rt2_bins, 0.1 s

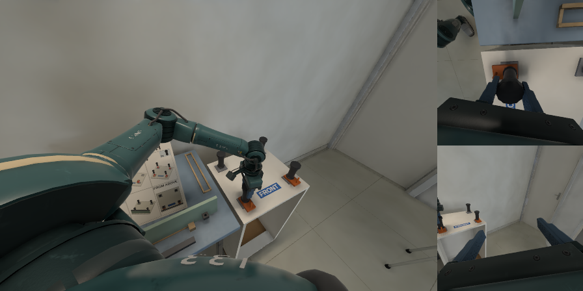R 243 -425 1067, 96 24 -11, 26 -89 38, 110. L 460 141 812, 0 0 -100, 72 70 0, 45. Base. Head 33 39. Camera 98 47 1334, 65 42 -63, 54 -84 0

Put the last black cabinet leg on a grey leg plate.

0 128 128 128 128 128 128 0 128 128 128 128 128 128 172 128 128 128 128 128
